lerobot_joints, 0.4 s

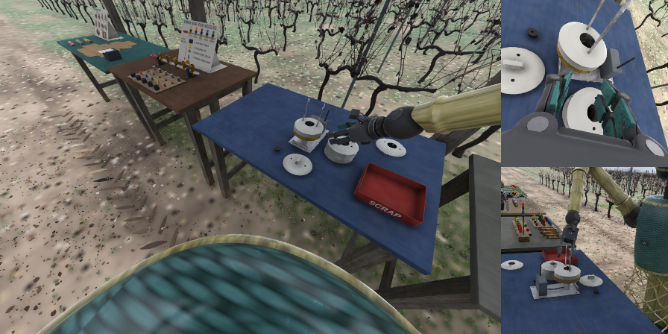R joints 144 26 23 120 -5 3 116, 749 -78 136, 51 51 -69, 83 -52 23, 52. Torso joints 513. Base. Camera 121 30 558, 60 26 -76, 40 -92 0
{"j1.pos": 144.0, "j2.pos": 26.3, "j3.pos": 22.7, "j4.pos": 120.3, "j5.pos": -4.6, "j6.pos": 3.3, "j7.pos": 115.6, "grip.pos": 46, "t1.pos": 513.3, "forward.pos": 0.0, "left.pos": 0.0, "turn_left.pos": 0.0}

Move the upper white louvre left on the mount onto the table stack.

{"j1.pos": 144.3, "j2.pos": 21.0, "j3.pos": 29.0, "j4.pos": 117.6, "j5.pos": -1.8, "j6.pos": -1.1, "j7.pos": 115.5, "grip.pos": 46, "t1.pos": 513.2, "forward.pos": 0.0, "left.pos": 0.0, "turn_left.pos": 0.0}
